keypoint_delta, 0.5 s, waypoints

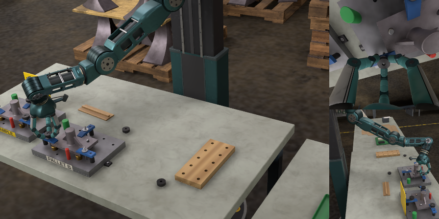R -515 996 1518, -2 100 0, 10 0 -100, 25, tips 0 -21 152, 17 10 152, -19 11 152. Base. Camera 1080, -4 52 85, 100 8 0

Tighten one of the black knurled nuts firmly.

R504498504504501479476499511t500522489i477486484m527484483 B500500500
